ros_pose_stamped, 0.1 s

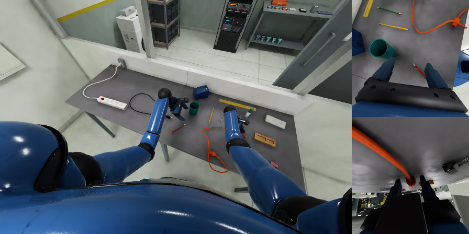R 549 -399 20, -32 -62 -72, 89 -46 0, 51. L 565 35 152, 12 -53 -84, -97 10 -20, 80. Base. Camera 99 12 810, 54 10 -83, 17 -98 0
right_pose: {position: {x: 0.5492, y: -0.3988, z: 0.0198}, orientation: {x: 0.792, y: 0.483, z: -0.319, w: 0.195}}
right_gripper: {position: 0.0505}
left_pose: {position: {x: 0.5651, y: 0.0347, z: 0.1519}, orientation: {x: 0.622, y: -0.731, z: 0.248, w: 0.131}}
left_gripper: {position: 0.0800}
base: {forward: 0.0000, left: 0.0000, turn_left: 0.000}

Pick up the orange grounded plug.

right_pose: {position: {x: 0.5504, y: -0.3986, z: 0.0204}, orientation: {x: 0.792, y: 0.483, z: -0.318, w: 0.195}}
right_gripper: {position: 0.0105}
left_pose: {position: {x: 0.5654, y: 0.0348, z: 0.1516}, orientation: {x: 0.622, y: -0.731, z: 0.248, w: 0.131}}
